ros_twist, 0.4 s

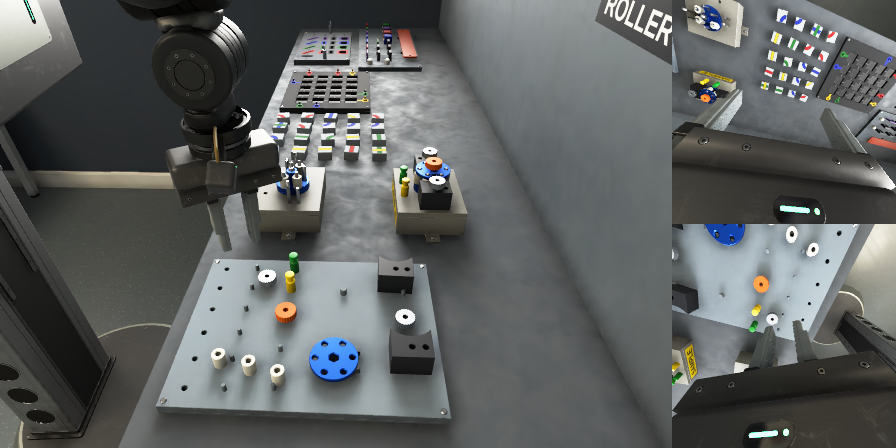R 463 -236 116, 0 0 -100, -91 -42 0, 25. L 590 229 332, 0 0 -100, 0 100 0, 110. Base. Camera 573 -646 449, 2 79 -62, 100 -3 -2

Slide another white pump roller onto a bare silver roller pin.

right_twist: {linear: {x: -0.052, y: -0.175, z: -0.109}, angular: {x: 0.01, y: -0.01, z: 0.02}}
right_gripper: {position: 0.025}
left_twist: {linear: {x: 0.000, y: 0.000, z: 0.000}, angular: {x: 0.00, y: 0.00, z: 0.00}}
left_gripper: {position: 0.110}
cmd_vel: {linear: {x: 0.000, y: 0.000}, angular: {z: 0.000}}
